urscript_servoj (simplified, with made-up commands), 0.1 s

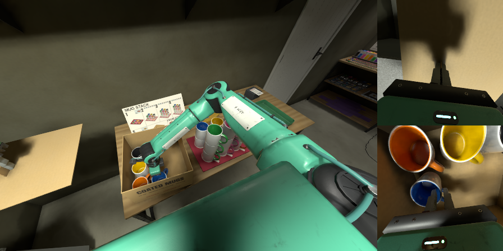R joints 82 9 -121 100 -106 60 13, 449 27 111, 1 1 -100, 100 -10 1, 17. L joints 89 74 -90 95 90 -90 23, 557 514 358, -1 0 -100, 2 -100 0, 2. Torso joints 814. Base. Head -22 48. Camera 129 -26 803, 62 -25 -74, -37 -93 0
right: servoj([1.4313, 0.1579, -2.1076, 1.7433, -1.8513, 1.0460, 0.2298])
right: rq_move(216)
left: servoj([1.5596, 1.2849, -1.5689, 1.6595, 1.5680, -1.5666, 0.3987])
left: rq_move(250)
set_torso([0.814])
set_base([0.000, 0.000, 0.0000])
set_head([-0.3833, 0.8377])

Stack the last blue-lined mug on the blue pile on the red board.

right: servoj([1.3961, 0.1479, -2.1234, 1.7083, -1.8792, 1.0261, 0.2273])
left: servoj([1.5597, 1.2855, -1.5686, 1.6599, 1.5690, -1.5666, 0.3985])
left: rq_move(255)
